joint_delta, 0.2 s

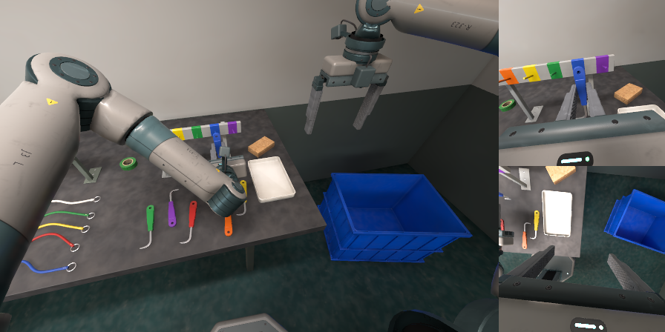R joints 116 53 -98 110 -71 97 -123, 537 -303 291, 0 0 -100, 0 -100 0, 128. L joints 101 3 -130 121 19 -105 138, 656 9 159, 97 5 -23, 6 -100 2, 21. Torso joints 643. Camera 136 -15 590, 69 -11 -72, -16 -99 0

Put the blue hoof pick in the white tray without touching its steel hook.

R499500500500500500500500 L519513572525609546461479
